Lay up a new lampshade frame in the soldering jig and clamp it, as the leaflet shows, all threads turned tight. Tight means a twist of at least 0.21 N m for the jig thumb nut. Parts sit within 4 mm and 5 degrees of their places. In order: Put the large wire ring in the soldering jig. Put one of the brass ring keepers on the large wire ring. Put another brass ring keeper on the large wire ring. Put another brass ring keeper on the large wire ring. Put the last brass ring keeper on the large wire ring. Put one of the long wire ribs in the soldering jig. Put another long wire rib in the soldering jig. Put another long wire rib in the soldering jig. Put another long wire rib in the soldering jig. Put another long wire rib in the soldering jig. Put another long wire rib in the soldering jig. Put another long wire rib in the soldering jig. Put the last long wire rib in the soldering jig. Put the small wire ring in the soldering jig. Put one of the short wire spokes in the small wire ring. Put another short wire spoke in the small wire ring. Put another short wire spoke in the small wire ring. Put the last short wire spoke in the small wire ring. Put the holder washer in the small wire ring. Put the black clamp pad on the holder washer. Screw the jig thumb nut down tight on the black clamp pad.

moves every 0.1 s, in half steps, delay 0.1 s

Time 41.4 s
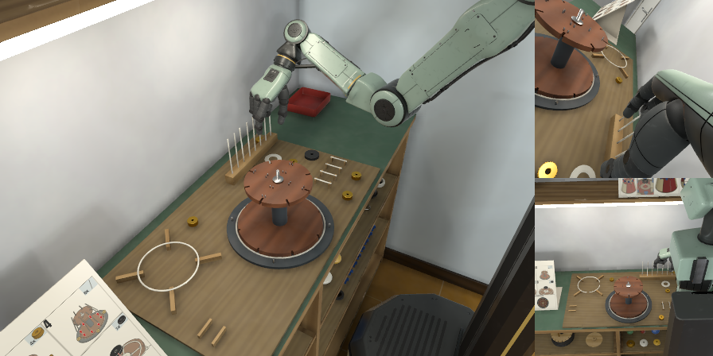C539 R494652503492600496432491427045t520510649i520597650m508552589r486549579e573621471

R470458569510496489500t500510500i500495500
R471466575511492487500t500501500i500496500
R474474577511488487500t500499500i500499500
R480482567509486487500t500501500i500499500
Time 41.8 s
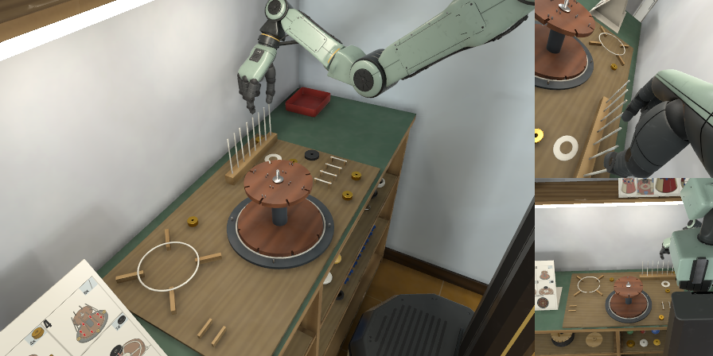C539 R488644519501600502436503423036t520516649i520591650m508552589r486549579e561605484

R485490557509488487500t500501500i500499500
R489496548510488489500t500506500i500494500m500500499r500500499
R493498539508488490500t500502500i499500500m499500500r500499500
R496500526504490493500t500503500i500499500
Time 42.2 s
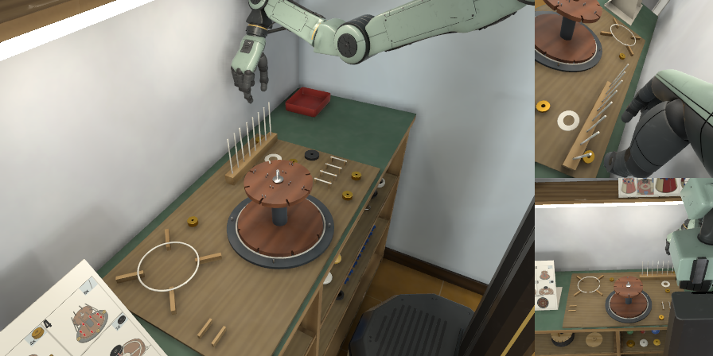C539 R486643530510599508445512418031t520520649i520588650m508552589r486549579e552587492

Ri500503500m500500501
hold
R500498500
hold
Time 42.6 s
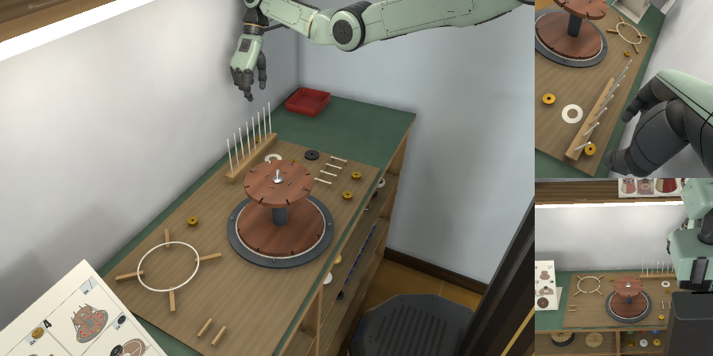C539 R486643532511599509447514417032t519521649i520591650m508552590r486548579e551584493

hold
R500504500
R500512500e501516498
R500524500e501530498
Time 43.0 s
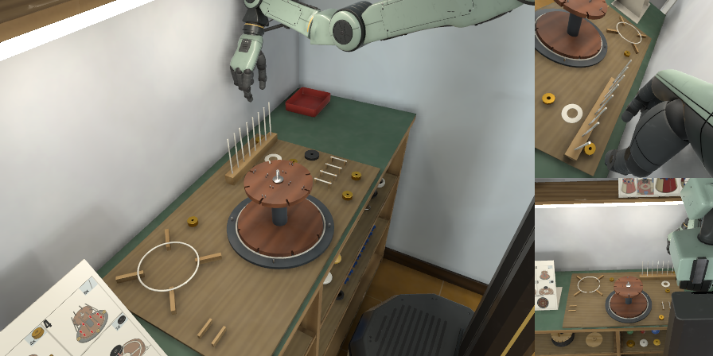C539 R486644532511599509446514417032t519521649i520591650m508552590r486548579e551585493

R500536500e501540498
R500544500e501544498
R500554500e501546498
R500556500e500546500
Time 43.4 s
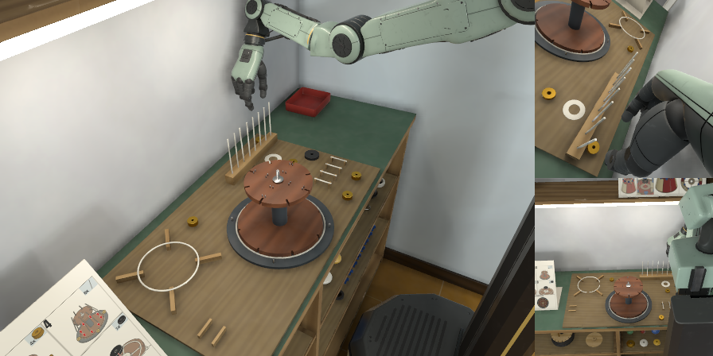C539 R486654532511599509446514417032t519521649i520591650m508552590r486548579e551595493

R500548500e500546500
R500544500e500546500
R500542500e500546498
R500544500e500546498
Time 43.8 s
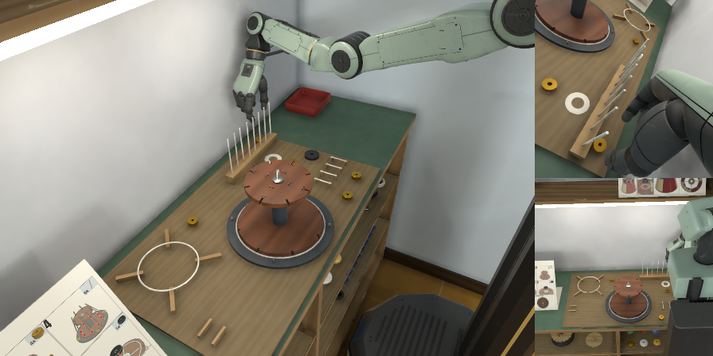C539 R486665532511599509446514417032t519521649i520591650m508552590r486548579e551605493

R498546500e500546498
R500546500e500546500
R500544500e500546500
R500542500e502546500
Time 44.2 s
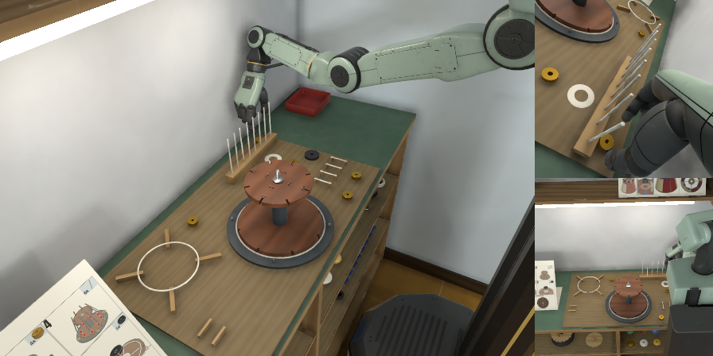C539 R486675532511599509446514417032t519521649i520591650m508552590r486548579e551615493

R500540500e500546498
R500536500e500546500
R500526500e500538500
R500514500
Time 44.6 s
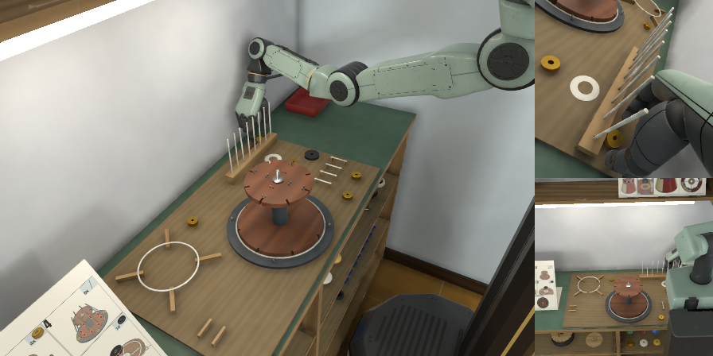C539 R486683532511599509446514417032t519521649i520591650m508552590r486548579e551624493

hold
hold
hold
hold
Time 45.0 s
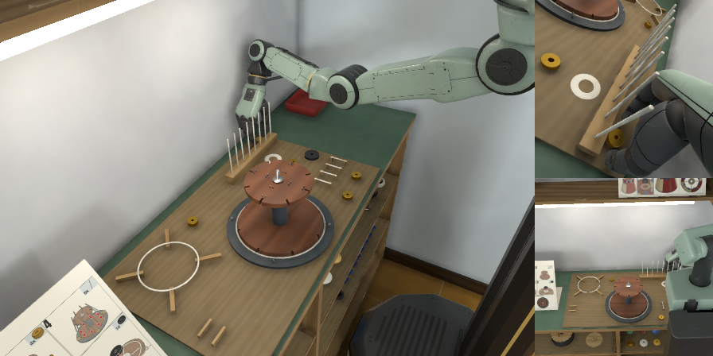C539 R486683532511599509446514417032t519521649i520591650m508552590r486548579e551624493

R498510500t500503500i500498500
R498520500502500501500t500506500i500495500
R500524500t500509500i500491500
R500522500t500511500i501490500
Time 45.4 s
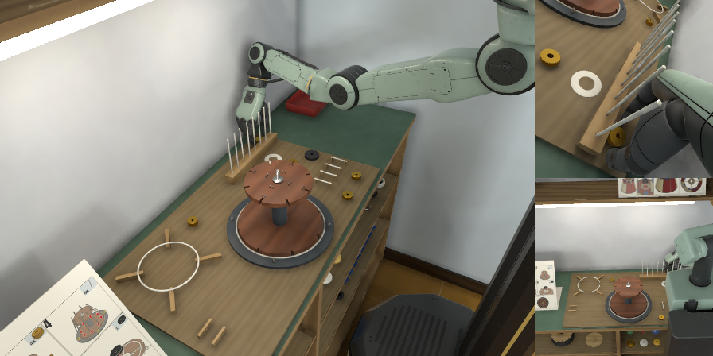C539 R486686532510599510446514417024t519526649i520587650m508552590r486548579e551625493

R500514500t500503500i500496500
Rt500504499i500496499m500500499
R502506501t501508498i501492498m500500496r500501497
Rt501511498i502488498r501500496
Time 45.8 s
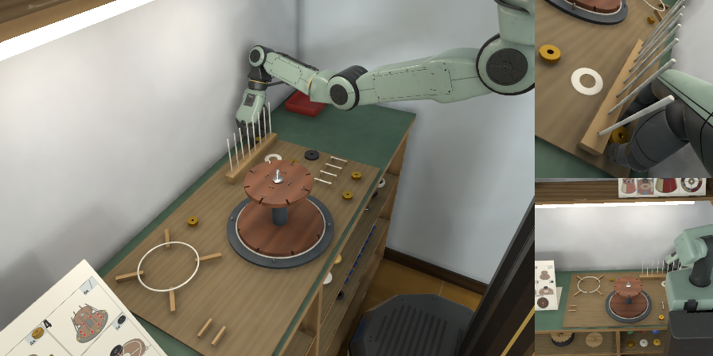C539 R486688532510599510446514417014t520533648i520580649m508552588r486548579e551625493

Rm500500496
Rt500508498m500500496r500500497
Rt501509498i501491498m500500496r500500497
Rt501510498i501491498m500500496r500500497
